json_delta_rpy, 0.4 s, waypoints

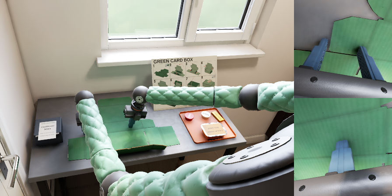R 844 -16 15, 8 19 -98, -26 -94 -21, 0. L 894 186 16, -2 -8 -100, -27 -96 9, 55. Base. Camera 60 447 926, 64 -45 -62, -51 -85 9

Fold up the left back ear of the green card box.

{"right": {"position": {"x": 0.4, "y": 0.4, "z": -9.4}, "rotation": {"roll": 0.1, "pitch": -0.3, "yaw": -0.1}}, "left": {"position": {"x": -1.5, "y": -7.5, "z": -1.6}}, "base": {"forward": -0.1, "left": -0.1, "turn_left": 0.0}}
